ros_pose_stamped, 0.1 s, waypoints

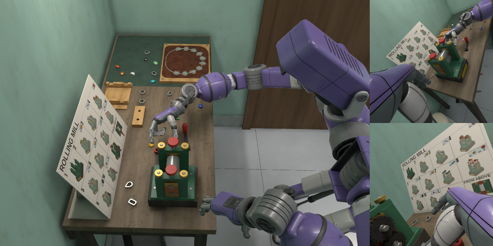R 650 -90 96, -6 91 -42, 98 12 13, 47, tips 15 4 126, 15 88 126, 6 43 75, -10 40 66. L 448 310 273, 0 0 -100, -77 64 0, 96, tips 15 12 123, 21 -106 124, 4 -106 125, -13 -107 122. Base. Camera 540 722 1095, 2 -67 -74, -100 -3 -1
right_pose: {position: {x: 0.6503, y: -0.0898, z: 0.0957}, orientation: {x: -0.530, y: -0.655, z: -0.396, w: 0.366}}
right_gripper: {position: 0.0468}
right_thumb: {thumb_x: 0.0152, thumb_y: 0.0038, thumb_z: 0.1257}
right_index: {index_x: 0.0152, index_y: 0.0879, index_z: 0.1256}
right_middle: {middle_x: 0.0060, middle_y: 0.0432, middle_z: 0.0746}
right_ring: {ring_x: -0.0101, ring_y: 0.0397, ring_z: 0.0659}
left_pose: {position: {x: 0.4480, y: 0.3096, z: 0.2726}, orientation: {x: 0.425, y: -0.905, z: 0.000, w: 0.000}}
left_gripper: {position: 0.0960}
left_thumb: {thumb_x: 0.0150, thumb_y: 0.0120, thumb_z: 0.1231}
left_index: {index_x: 0.0211, index_y: -0.1057, index_z: 0.1242}
left_middle: {middle_x: 0.0040, middle_y: -0.1062, middle_z: 0.1253}
left_ring: {ring_x: -0.0125, ring_y: -0.1069, ring_z: 0.1215}
base: {forward: 0.0000, left: 0.0000, turn_left: 0.000}

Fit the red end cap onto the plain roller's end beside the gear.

right_pose: {position: {x: 0.6658, y: -0.0986, z: 0.0740}, orientation: {x: -0.571, y: -0.687, z: -0.316, w: 0.319}}
right_gripper: {position: 0.0436}
right_thumb: {thumb_x: 0.0151, thumb_y: 0.0047, thumb_z: 0.1245}
right_index: {index_x: 0.0152, index_y: 0.0804, index_z: 0.1255}
right_middle: {middle_x: 0.0060, middle_y: 0.0432, middle_z: 0.0745}
right_ring: {ring_x: -0.0101, ring_y: 0.0395, ring_z: 0.0654}
left_pose: {position: {x: 0.4483, y: 0.3099, z: 0.2722}, orientation: {x: 0.425, y: -0.905, z: 0.000, w: 0.001}}
base: {forward: 0.0002, left: 0.0000, turn_left: 0.000}
